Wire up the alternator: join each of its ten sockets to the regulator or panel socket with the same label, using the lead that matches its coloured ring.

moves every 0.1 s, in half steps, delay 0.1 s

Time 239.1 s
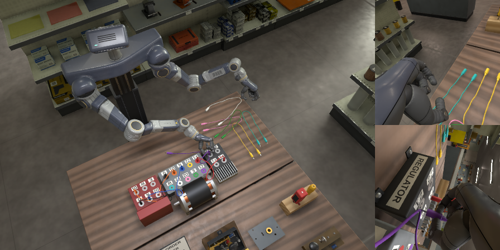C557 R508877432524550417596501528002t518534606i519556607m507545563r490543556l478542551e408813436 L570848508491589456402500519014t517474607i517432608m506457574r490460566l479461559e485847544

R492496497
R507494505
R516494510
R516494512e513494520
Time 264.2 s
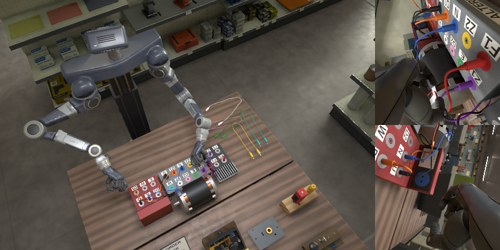C557 R382849363488555417599500485015t517526606i517568608m506544574r490541566l479540559e291790428 L498864413548555432582500558012t517473606i517433607m507457574r490460566l478461560e469858528

R419498441496534501500 L514436542519452518500
R430496449498532502500 L535444546515450520500
R446496461498526502500 L551458547513450522500
R464496473498518500500 L561472546513450522500
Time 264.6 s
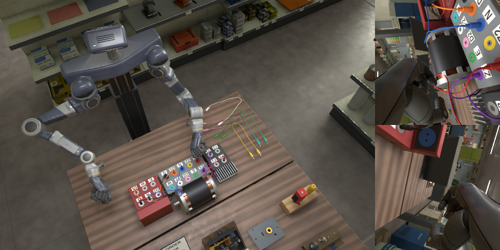C557 R363848350466553422592500460015t517526606i517568608m506544574r490541566l479540559e290791430 L505851424560571463552500585012t517473606i517433607m507457574r490460566l478461560e474856525

R480498489 L567484543511450523500
R494500499500504500500e501494496 L570492541507450523500
L570496541505452523500
L572498540504452526500
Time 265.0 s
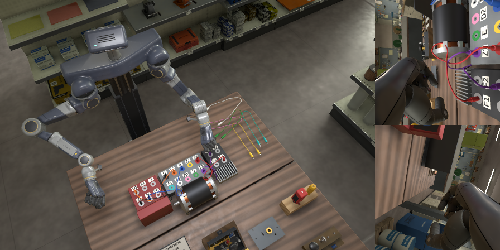C557 R360849348463553424590500456015t517526606i517568608m506544574r490541566l479540559e290790430 L518849433556582487522500598012t517473606i517433607m507457574r490460566l478461560e481853521

L572498540502452526500
L575500542499452524500
L575500542497452523500e526478496
L573502542495452523500
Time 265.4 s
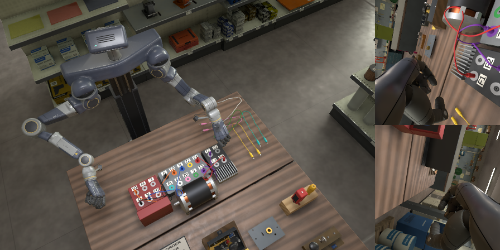C557 R360849348463553424590500456015t517526606i517568608m506544574r490541566l479540559e290790430 L533849442540591506485500599012t517473606i517433607m507457574r490460566l478461560e486849519

L573506544493452523500
L575508544491452521500
L575508544487452520500
L573510546485452520500
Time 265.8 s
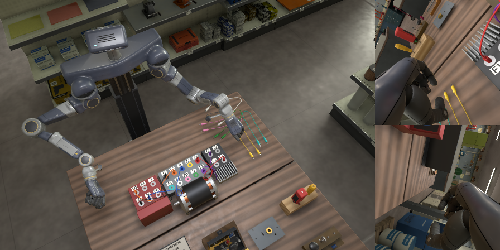C557 R360849348463553424590500456015t517526606i517568608m506544574r490541566l479540559e290790430 L549851451520597511451500587012t517473606i517433607m507457574r490460566l478461560e490845519

L571512547484452518500
L569516545484452516500
L569524545482452515500
L567532543480452513500
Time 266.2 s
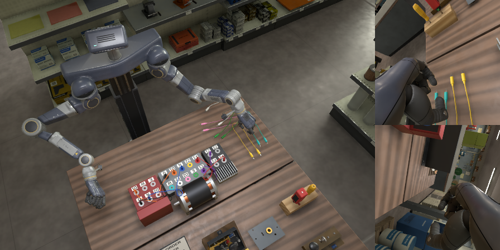C557 R360849348463553424590500456015t517526606i517568608m506544574r490541566l479540559e290790430 L564854460503600503423500563012t517473606i517433607m507457574r490460566l478461560e493843518

L558542540477452511500e499502508
R498498502 L552552537477452509500
L541562533477452507500
L532570526477452505500
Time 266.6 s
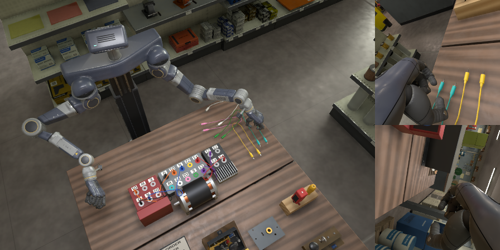C557 R360848348463553424590500456015t517526606i517568608m506544574r490541566l479540559e290790430 L577865468495599486405500531012t517473606i517433607m507457574r490460566l478461560e491844520

L521576519476452503500
L512578514476452499500
L506574511475452497500
L503566510477452497500
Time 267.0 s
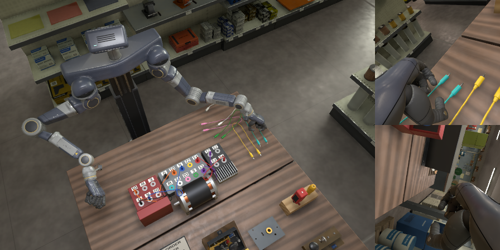C557 R360848348463553424590500456015t517526606i517568608m506544574r490541566l479540559e290790430 L582881471502594467400500495012t517473606i517433607m507457574r490460566l478461560e483851519

L501550508481462497500
L501536506485472496500
L500518502
L498506502498496498500
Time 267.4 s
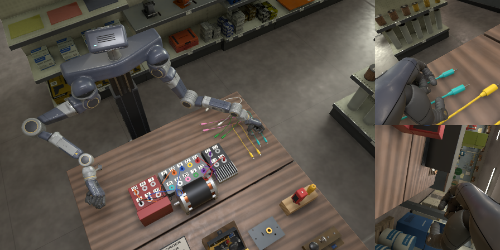C557 R360848348463553424590500456015t517526606i517568608m506544574r490541566l479540559e290790430 L583891472513589457405500470012t517473606i517433607m507457574r490460566l478461560e478853518

hold
hold
hold
hold
L512502468500496500500t500499500i500501500
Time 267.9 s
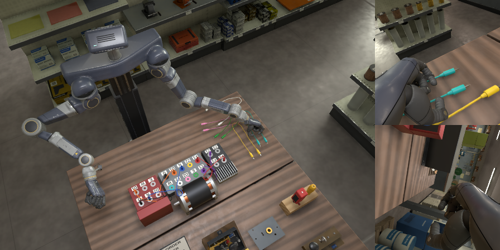C557 R360848348463553424590500456015t517526606i517568608m506544574r490541566l479540559e290790430 L583892472514589457405500470012t517473606i517433607m507457574r490460566l478461560e478854518

L520508441500492500500t501494498i501505498m500500498r500500498l501500498
L514518454t500498499i500502499m499500500r500500499l501500500
L504526485t501494498i501505498m500500498r500500498l501500498
L498528502500498500500t500501501i500500501m500500501r500500501l500500501
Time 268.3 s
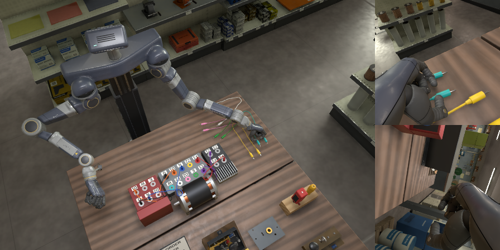C557 R360849348463553424590500456015t517526606i517568608m506544574r490541566l479540559e290790430 L586895463515589457406500466007t518469605i518436606m506457573r490460565l479461559e482850513

L499526504t500497499i500504499m500500498r500500498l500500498
L499518504t500499502i500503502m500500502r500500501l500500501
L500508502t500497501r500500501
Lt499497501i500503501
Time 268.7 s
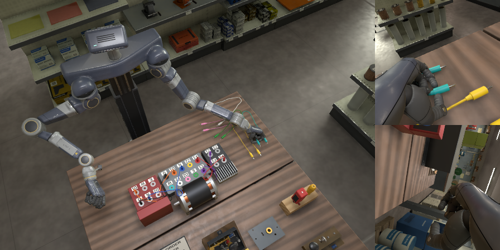C557 R360848348463553424590500456015t517526606i517568608m506544574r490541566l479540559e290790430 L586900463516589457406500465003t518467606i518440607m506457573r490460565l479461558e482850512

Li500505500
L498502502t500499499i501503499
Lt500493496i501507496m500500498r500500498l500500498
Lt501488494i502511494m500500497r500500497
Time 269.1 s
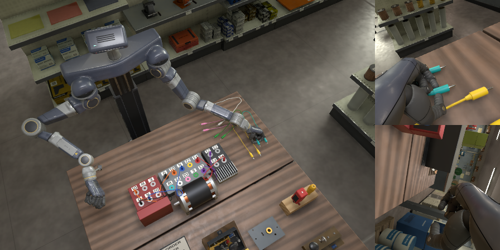C557 R360848348463553424590500456015t517526606i517568608m506544574r490541566l479540559e290790430 L586900463516589457406500465002t518466606i518442608m506457574r490460566l479461559e482850512

Lt501487494i502512494m500500497l501500497
Li502511494m500500497r500500497
L500494502m500500497r500500497l501499498
L501476504i502511494m500500497l500500498
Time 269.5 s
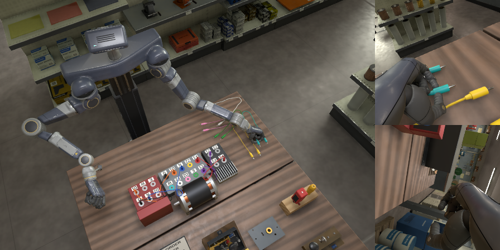C557 R360848348463553424590500456015t517526606i517568608m506544574r490541566l479540559e290790430 L585900463516589458406500465000t518465606i518443607m507457570r490460562l479461556e482850512

L503450504498502498500t501491495i502509495m500500497r500500497l500500498
L503426506495502497500t500495498i501506498m500500497l500500498e504500512
L503404508492504497500i501505498m500500497r500499497l500499498
L505382505485506496500m500500497l500499498
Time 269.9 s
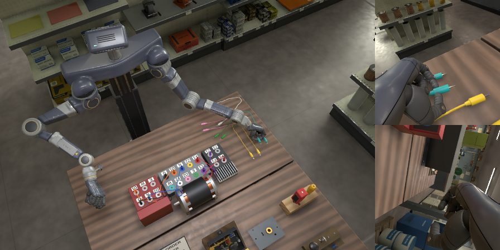C557 R360848348463553424590500456015t517526606i517568608m506544574r490541566l479540559e290790430 L586888464516588455406501466001t517465606i518442608m507457566r490460559l479460553e482850514

L508366503483508494500t501494497i501506497l500499498
L512362502483510494500t501492496i501508496m500499498r500499499
L512364502483508496500t501493496i501507496l500499499
L514364500481508497500t501494498i501506497m500499499
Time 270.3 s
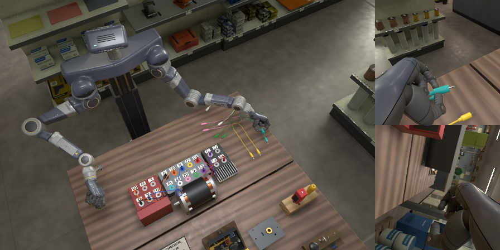C557 R360848348463553424590500456015t517526606i517568608m506544574r490541566l479540559e290790430 L588859464517581444404501472001t517465606i518443608m507456563r490459557l478459551e488846514

L514364498481508495500r499499499e546458500
L512362500481508495500e549452501
L512362502481508497500t501494497r500499499
L512364500481510497500
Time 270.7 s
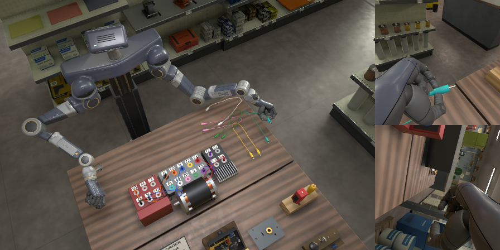C557 R360848348463553424590500456015t517526606i517568608m506544574r490541566l479540559e290790430 L591829463516572432403500478001t518465607i518443608m507455563r490458556l478458551e498836514

L512364500483510496500
L508364501483508496500
L504362501483506496500
L500364502486506498500
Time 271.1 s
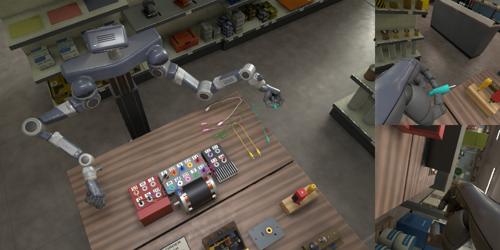C557 R360848348463553424590500456015t517526606i517568608m506544574r490541566l479540559e290790430 L594799462512562423401500484001t518465606i518442608m507455563r490458556l478458551e508820512

L499362504488506498500e534410499
L499362504488504498500e531402502
L496370503490504497500
L496388501492504499500
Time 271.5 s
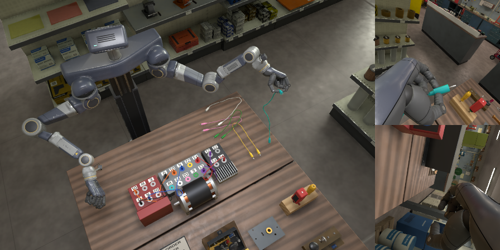C557 R360848348463553424590500456015t517526606i517568608m506544574r490541566l479540559e290790430 L594769462510555417401500488001t518465606i518442608m507455563r490458556l478458551e514800512

L496408503494502499500
L496432503
L498456502
L498478502
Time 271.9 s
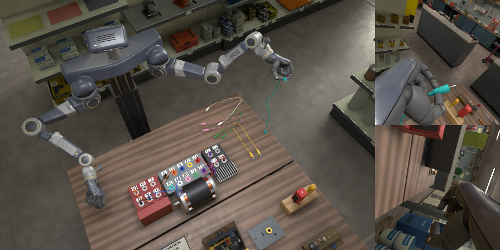C557 R360848348463553424590500456015t517526606i517568608m506544574r490541566l479540559e290790430 L593751462509552415400500490001t518465606i518442608m507455563r490458556l478458551e515786511

hold
hold
L498500502
hold
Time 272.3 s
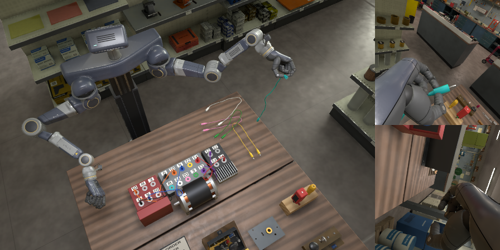C557 R360848348463553424590500456015t517526606i517568608m506544574r490541566l479540559e290790430 L593749462509552415401500490001t518465606i518442608m507455563r490458556l478458551e515786511

hold
hold
hold
hold
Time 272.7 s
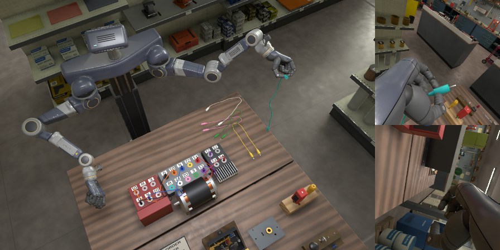C557 R360848348463553424590500456015t517526606i517568608m506544574r490541566l479540559e290790430 L593749462509552415401500490001t518465606i518442608m507455563r490458556l478458551e515786511

hold
hold
hold
hold
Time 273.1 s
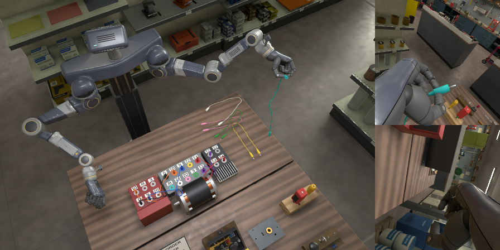C557 R360848348463553424590500456015t517526606i517568608m506544574r490541566l479540559e290790430 L593749462509552415401500490001t518465606i518442608m507455563r490458556l478458551e515786511

hold
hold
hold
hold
